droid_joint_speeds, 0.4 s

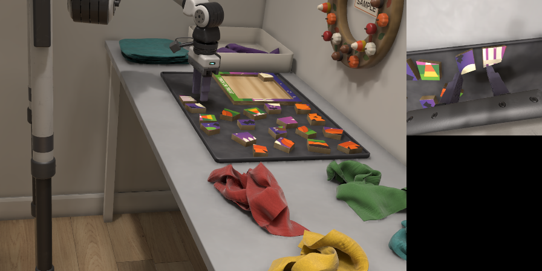R joints -77 99 101 138 92 76 112, 557 56 54, 0 1 -100, -13 99 1, 48. Torso joints 593. Base. Camera 53 -1532 663, 29 87 -41, 96 -27 11

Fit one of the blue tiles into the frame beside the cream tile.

[0.02, -0.01, 0.04, 0.08, 0.05, -0.01, -0.02, 0.57, 0.000, 0.000, 0.000, 0.000]
